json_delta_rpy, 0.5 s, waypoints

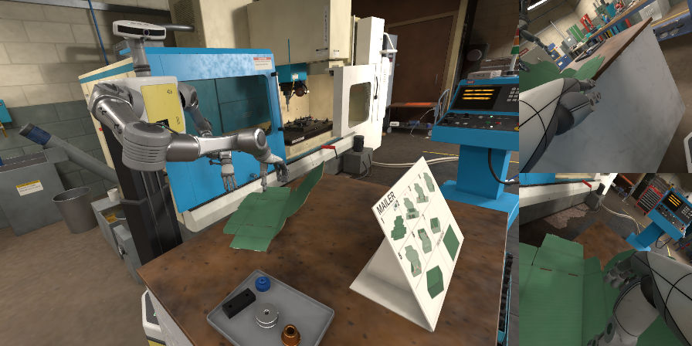R 592 -30 1008, -3 0 -100, 41 91 -1, 90, tips 10 -2 133, 25 104 135, 7 104 135, -11 105 131. L 266 188 846, 11 -21 -97, -53 81 -24, 38, tips 30 -104 101, 28 -151 109, 5 -165 111, -19 -156 106. Base. Camera 867 -887 1404, -33 87 -36, 94 32 -9

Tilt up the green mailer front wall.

{"right": {"position": {"x": -21.9, "y": 0.1, "z": -90.7}, "rotation": {"roll": -0.3, "pitch": -1.5, "yaw": 6.4}, "thumb": {"thumb_x": 0.2, "thumb_y": 0.0, "thumb_z": 0.0}, "index": {"index_x": -0.1, "index_y": 0.4, "index_z": -0.1}, "middle": {"middle_x": 0.0, "middle_y": 0.1, "middle_z": 0.0}, "ring": {"ring_x": 0.0, "ring_y": 0.1, "ring_z": 0.0}}, "left": {"position": {"x": 14.6, "y": -34.8, "z": -40.3}, "rotation": {"roll": -1.1, "pitch": -2.2, "yaw": 1.4}, "thumb": {"thumb_x": -0.1, "thumb_y": 0.0, "thumb_z": 0.0}, "index": {"index_x": 0.4, "index_y": -2.7, "index_z": -4.3}, "middle": {"middle_x": 0.0, "middle_y": -0.1, "middle_z": -0.1}}, "base": {"forward": 0.0, "left": -0.2, "turn_left": 0.0}}
